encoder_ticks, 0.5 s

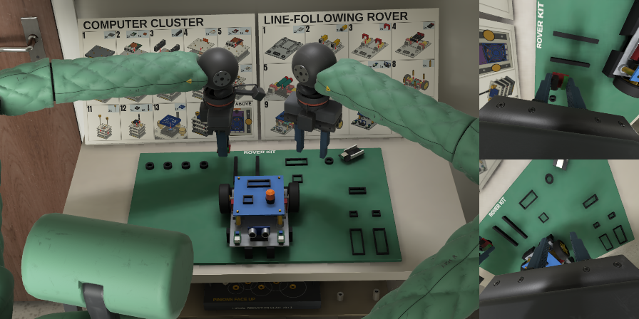R joints 109 44 -95 104 -75 94 -107, 755 -178 129, -1 1 -100, -23 -97 0, 42. L joints 110 28 -104 95 -74 84 -19, 805 30 70, 0 0 -100, -99 -13 0, 29. Torso joints 469. Camera -556 -355 1190, 75 19 -64, 21 -98 -4
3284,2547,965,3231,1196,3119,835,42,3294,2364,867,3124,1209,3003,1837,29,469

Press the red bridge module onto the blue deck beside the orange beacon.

3255,2521,920,3047,1153,3090,981,42,3358,2343,894,3259,1265,3000,2013,1,467
